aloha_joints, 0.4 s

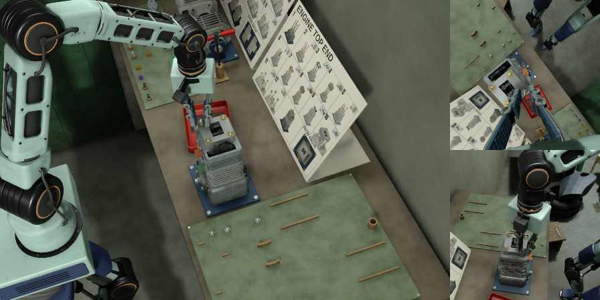R joints -43 20 -25 109 10 53 127, 440 173 252, 0 0 -100, -92 39 0, 21. Torso joints 400. Base. Camera 258 -830 1469, 14 58 -80, 95 -31 -7
[-0.757, 0.349, -0.428, 1.904, 0.178, 0.927, 2.215, 0.15, 0.400, 0.000, 0.000, 0.000]

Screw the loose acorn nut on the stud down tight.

[-0.600, 0.332, -0.236, 1.903, 0.093, 0.918, 1.320, 0.15, 0.400, 0.000, 0.000, 0.000]
